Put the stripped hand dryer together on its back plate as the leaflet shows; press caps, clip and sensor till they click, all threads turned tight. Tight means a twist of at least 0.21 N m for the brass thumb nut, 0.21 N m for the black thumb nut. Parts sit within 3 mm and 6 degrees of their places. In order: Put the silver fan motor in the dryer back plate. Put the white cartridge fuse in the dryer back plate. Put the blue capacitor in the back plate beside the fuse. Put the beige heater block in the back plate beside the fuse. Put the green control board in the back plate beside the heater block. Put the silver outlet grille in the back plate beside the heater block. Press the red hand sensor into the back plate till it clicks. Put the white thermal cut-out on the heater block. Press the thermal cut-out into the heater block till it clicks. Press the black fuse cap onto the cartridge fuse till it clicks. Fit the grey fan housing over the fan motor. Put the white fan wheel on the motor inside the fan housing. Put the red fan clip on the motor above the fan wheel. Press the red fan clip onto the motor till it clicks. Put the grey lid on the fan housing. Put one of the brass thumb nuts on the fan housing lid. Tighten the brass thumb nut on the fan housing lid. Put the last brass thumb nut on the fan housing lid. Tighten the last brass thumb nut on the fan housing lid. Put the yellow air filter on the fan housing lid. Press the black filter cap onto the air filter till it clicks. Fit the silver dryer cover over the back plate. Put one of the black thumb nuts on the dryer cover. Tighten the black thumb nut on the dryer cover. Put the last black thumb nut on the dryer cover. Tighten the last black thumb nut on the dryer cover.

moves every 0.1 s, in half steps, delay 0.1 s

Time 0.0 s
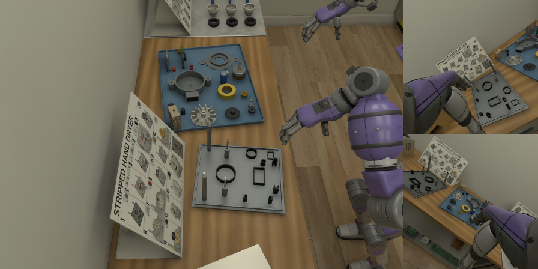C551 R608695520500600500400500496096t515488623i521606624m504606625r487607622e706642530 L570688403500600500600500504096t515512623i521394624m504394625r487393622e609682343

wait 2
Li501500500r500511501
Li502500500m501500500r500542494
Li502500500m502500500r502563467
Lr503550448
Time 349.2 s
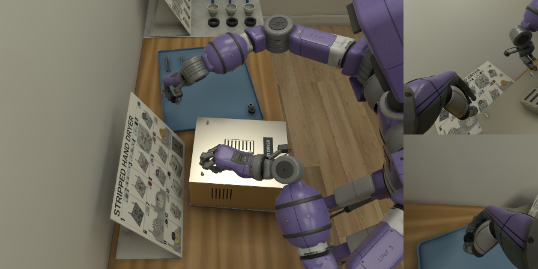C551 R474733482500600501425500566020t515529624i524564625m506565625r490542556e561671492 L506702386446582519577557473012t515467625i523440626m506440625r490460566e575705304

R536436449499438498500e542468547
R536440449499438498500e535468537
R534444450499438498500
R533446448497436499500
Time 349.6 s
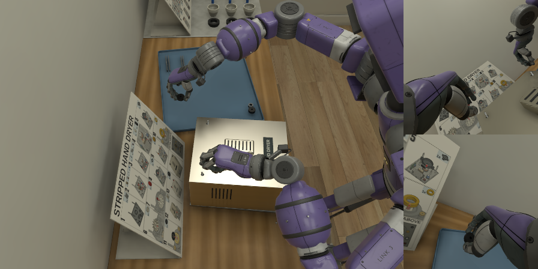C551 R482720472501600501404500528019t516530624i524563625m506565625r490543556e570665502 L506702386446582519577557473012t515467625i523440626m506440625r490460566e575705304

R534454450499438498500
R534458450499438498500
R534462450499438498500
R533466448499438498500
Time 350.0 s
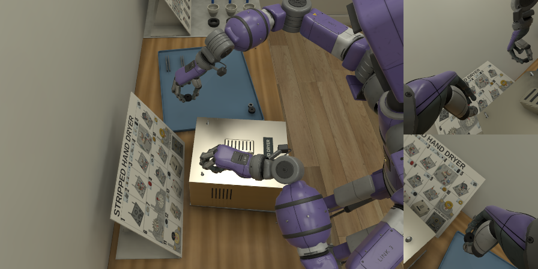C551 R489711462501600501401501485019t516530624i524563625m506565625r490543556e575662506 L506702386446582519577557473012t515467625i523440626m506440625r490460566e575705304

R533472448499438498500
R533478448499438498500e500496500
R533482451497440499500e496494498 Le498496497
R534482450497438499500t499510498i499497500m500494498
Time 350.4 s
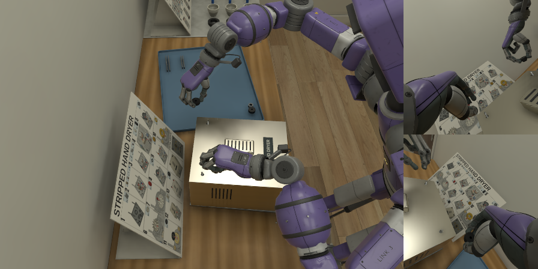C551 R496705451501600502417502444019t516530624i524562625m506566625r490543556e576661507 L506702386446582519577557473012t515467625i523440626m506440625r490460566e575705304

R533482451500438500500
R533494451500440500500
R530506455499446498500
R520526471499466498500
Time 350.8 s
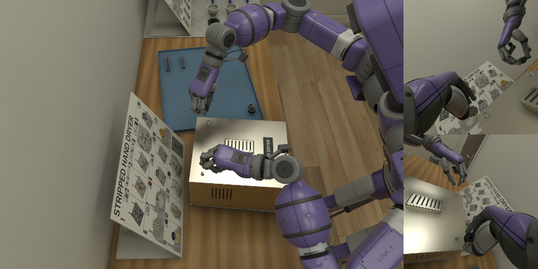C551 R503703441500600502447501415019t515530624i524563626m506566625r490543556e574662505 L506702386446582519577557473012t515467625i523440626m506440625r490460566e574704303

R507542489
R502536499500498500500
hold
hold
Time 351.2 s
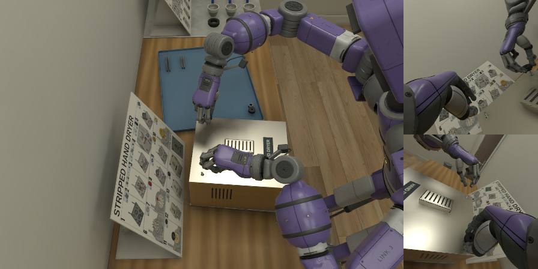C551 R505709439500600502457501410020t515530624i524563626m506566625r490543556e572665504 L506702386446582519577557473012t515467625i523440626m506440625r490460566e574704303

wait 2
R498504501498500497500
R499506503494502494500
R499508503
R499508503496500498500
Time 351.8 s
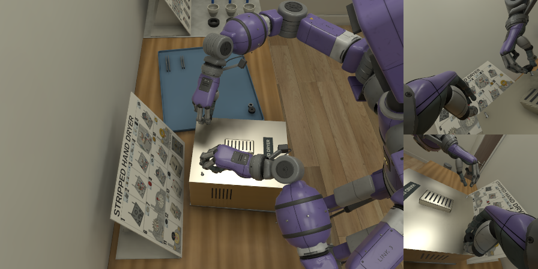C551 R505710439502600500456501410020t515530624i524563626m506566625r490543556e572666504 L506702386446582519577557473012t515467625i523440626m506440625r490460566e574704303

R500508500
R500508500
R500508500
R500508500
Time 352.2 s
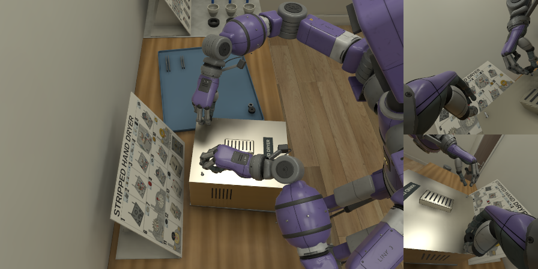C551 R505711439503600498456500410020t515530624i524563626m506566625r490543556e572667504 L506702386446582519577557473012t515467625i523440626m506440625r490460566e574704303

hold
hold
hold
hold
Rt501510497
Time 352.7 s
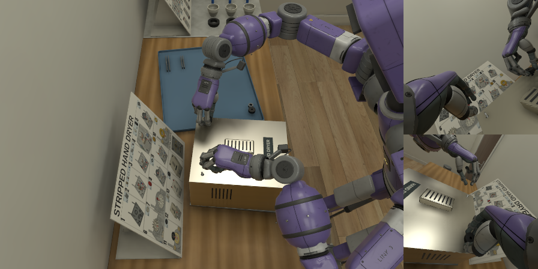C551 R505712439503600498456500410020t515530624i524563626m506566625r490543556e572667504 L506702386446582519577557473012t515467625i523440626m506440625r490460566e574704303

hold
hold
R500502500
R500506500
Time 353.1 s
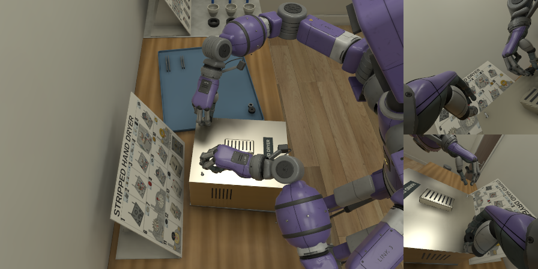C551 R505712439503600498456500410020t515530624i524563626m506566625r490543556e572667504 L506702386446582519577557473012t515467625i523440626m506440625r490460566e574704303

Re500494500
hold
hold
hold
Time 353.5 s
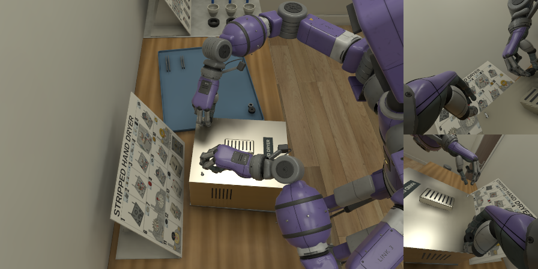C551 R505713439503600498456499410020t515530624i524563626m506565625r490543556e572667504 L506702386446582519577557473012t515467625i523440626m506440625r490460566e574704303

hold
hold
R499502503
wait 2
R500502500500526500500t501512496i499494497m500493497
R500502500500552500500t501519494i498490497m500489496
R501502502500572500500t502521493i498490497
R501502502500582500500t502525490i498488496m500487495
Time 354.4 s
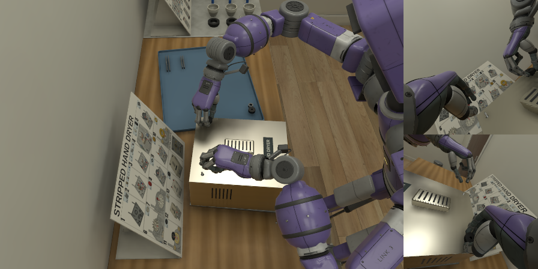C551 R505713439503600498441500419019t515530624i524563625m506565625r490543556e574666506 L506702386446582519577557473012t515467625i523440626m506440625r490460566e574704303

R500502500500592500500
R500502500500596500500t502524491
R500502500500600500500t502523491
R499502498500608500500
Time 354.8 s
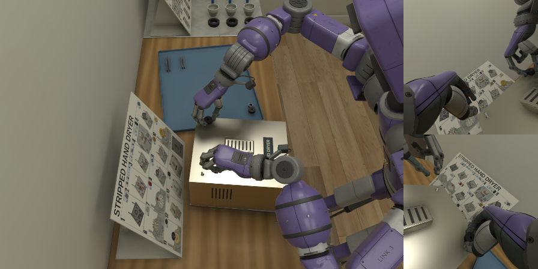C551 R505713439501600497406500467018t516531624i524563625m506565625r490543556e576663507 L506702386446582519577557473012t515467625i523440626m506440625r490460566e574704303

R499502498500616500500t501522492m499487495e438490440
R499500498500606500500i498489496m499488495
R497500499502582499500t501522492
R500500500502546499500t502521492i498490497
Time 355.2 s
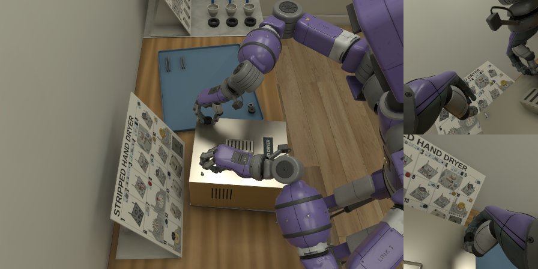C551 R505713438497600496409499541018t515531624i524563625m506565625r490543556e565662497 L506702386446582519577557473012t515467625i523440626m506440625r490460566e574704303

hold
hold
hold
Rt501514496i499494498m500493497
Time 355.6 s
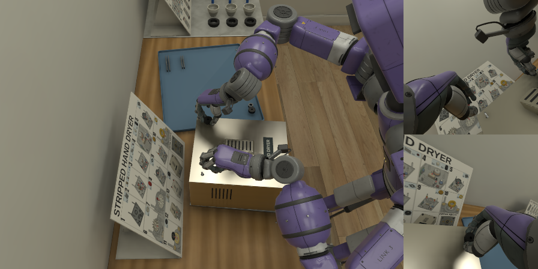C551 R504713438497600498419499559018t516531624i524563625m506565625r490543556e561662492 L506702386446582519577557473012t515467625i523440626m506440625r490460566e574704303

Rt500502500i500499500m500499500
Rt500499500i500501500m500501500
Rt500499500i500501500m500501500
Rt500498500i500502500m500502500
Rt500498500i500502500m500502500
Rt500495500i500506500m500505500r500499503
Ri500505500m500503500r500498506
Rt499497500r500498506
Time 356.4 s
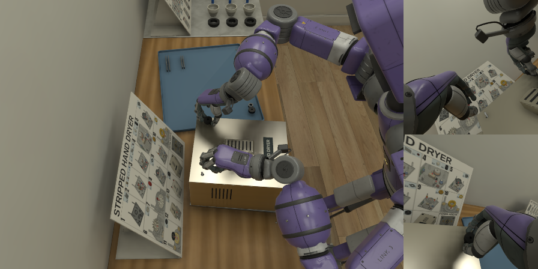C551 R505713438497600498419499559027t516526624i524567625m506569625r490542557e561662492 L506702386446582519577557473012t515467625i523440626m506440625r490460566e574704303

Rr500499506
hold
Rr500500503
hold
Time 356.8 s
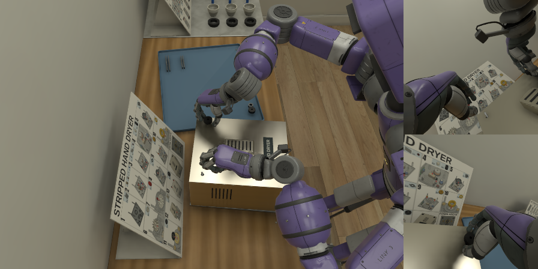C551 R505713438497600498419499559033t515523624i524571625m506571625r490540564e561662492 L506702386446582519577557473012t515467625i523440626m506440625r490460566e574704303

hold
R508500516502502496500
R512500530505502492500
R497500537503500493500
R480500529
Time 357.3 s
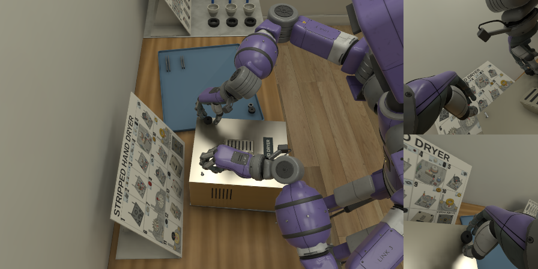C551 R506713441500600499419500559033t515523624i524571625m506571625r490540566e563662494 L506702386446582519577557473012t515467625i523440626m506440625r490460566e574704303

R479502501
R487502473e481492474
R484500460t502500500
R474498462t506500501
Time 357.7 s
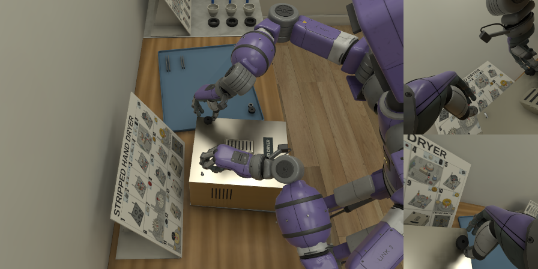C551 R503713443502600500419501559033t510523624i524571625m506571625r490540566e562662493 L506702386446582519577557473012t515467625i523440626m506440625r490460566e574704303

R465500475t508504500
R470502486t507507500
R507502470
R544500451t500501500
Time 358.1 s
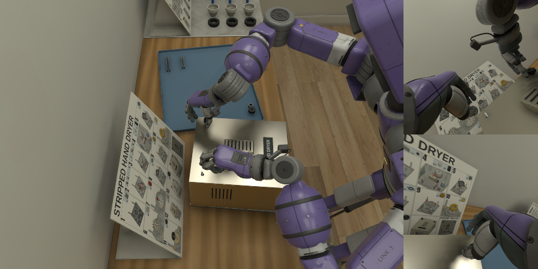C551 R497713437502600500419501559034t516522624i524571625m506571625r490540566e558661487 L505702386446582519577557473012t515467625i523440626m506440625r490460566e574704303

R547498473t498499500
R526500519
R524502553
R538502564e539498558
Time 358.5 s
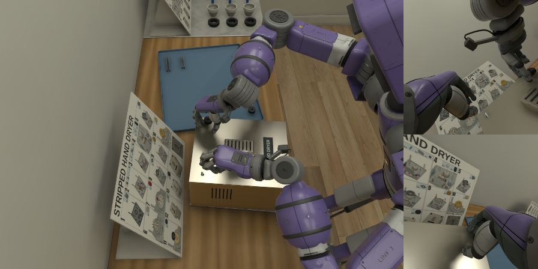C551 R504713433500600500419501558034t516523624i524571625m507573626r490540566e558662487 L506702386446582519577557473012t515467625i523440626m506440625r490460566e574704303

R547500544m499495499e533496545
R536500522m500498500e522496527
R486498519i499496499e508498509
R440504524e496498493
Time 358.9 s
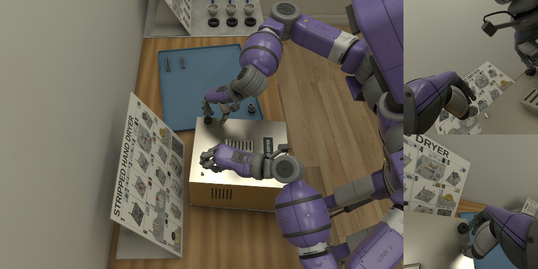C551 R512713442501600499419501559034t515523624i524572626m506570625r490540566e564661496 L506701386446582519577558473012t515467625i523440626m506440625r490460566e574704303

R444502505i500499500m500501500e484498479
R471500476i500501501e478502473
R483502461e475506468
R474498462e474498462
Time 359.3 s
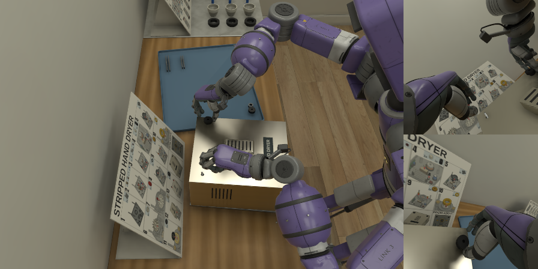C551 R503714443502600500419502559035t511521624i524570625m506571625r490540566e562661493 L506702386446582519577557473012t515467625i523440626m506440625r490460566e575704303

R464496478t506504500
R470500486t506507499
R507500470t503506499
R543500449t500502500
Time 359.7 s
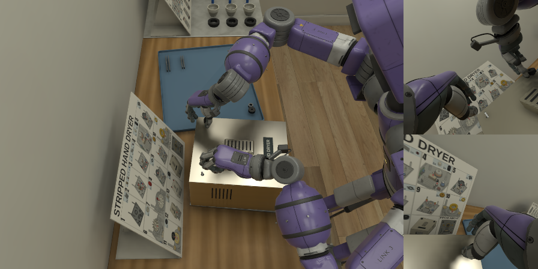C551 R497714437502600500419501559034t516522624i524571626m506571625r490540566e558661487 L505702386446582519577557473012t515467625i523440626m506440625r490460566e574704303

R547500473t498499500
R526500519
R524500553
R537502562m499497499
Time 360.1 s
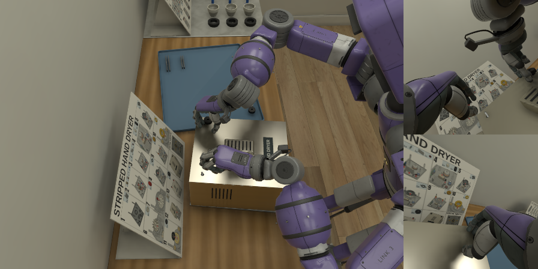C551 R504713433500600500419501558034t515523624i524571626m507574626r490540566e558662487 L505702386446582519577557473012t515467625i523440626m506440625r490460566e574704303

R544500543m499495499
R537500524i499496499e522496527
R487500520e507492507
R440502524
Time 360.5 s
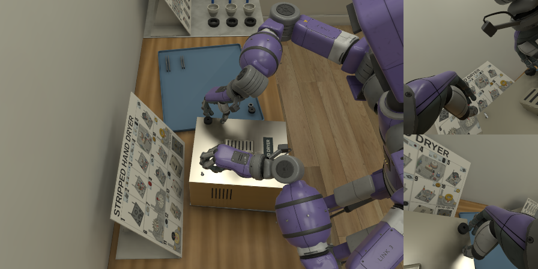C551 R512714442501600499419501559033t515523624i524572626m506571625r490540566e564662496 L506702386446582519577557473012t515467625i523440626m506440625r490460566e574704303

R441500504m500501500
R472500475
R483498461
R474500462t505502500
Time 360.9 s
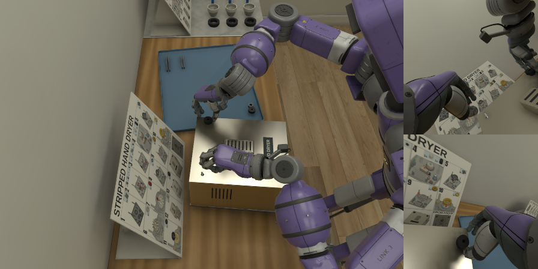C551 R503714444502600500419502559034t512522624i523570625m506571625r490540566e562662493 L505702386446582519577557473012t515467625i523440626m506440625r490460566e574704303

R463500476t507504500
R469500484t506506500
R507500470t503505500
R544500451t499501500e488492477
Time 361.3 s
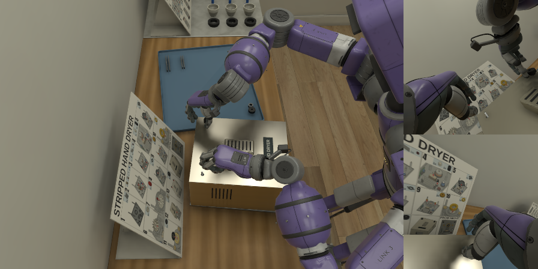C551 R497714437501600500419501559034t516522624i523570625m506571625r490540566e558662487 L505702386446582519577557473012t515467625i523440626m506440625r490460566e574704303

R546500476e500496500
R526500519t498499500e514496522
R524502553
R539502561m499497500
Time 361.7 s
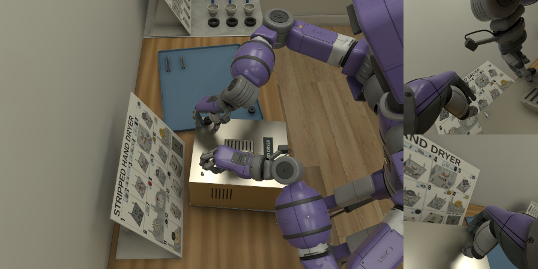C551 R504714432500600500419501559033t516524624i523570625m507572625r490540566e558661487 L506702386446582519577557473012t515467625i523440626m506440625r490460566e574704303

R547504544m499495499
R538502526
R487500520
R440500524m500501500
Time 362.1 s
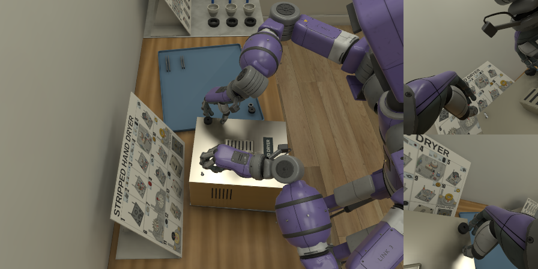C551 R512714442501600499419501559033t515523624i524572625m506570625r490540566e564662496 L506702386446582519577557473012t515467625i523440626m506440625r490460566e574704303

R441502504
R473500477e478492469
R483498461
R475498461t505501500
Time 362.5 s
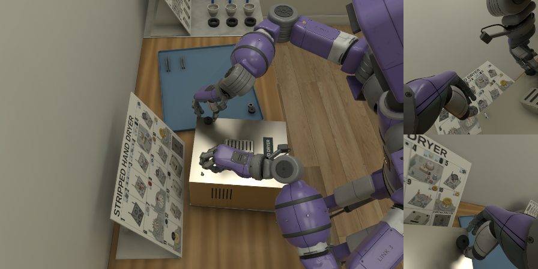C551 R503714443502600500419502559034t511522624i523570625m506571625r490540566e562662493 L506702387446582519577557473012t515467625i523440626m506440625r490460566e574704303

R465502475t507504500
R467500490t507506500
R495500489t504505500
R526498481t500501500
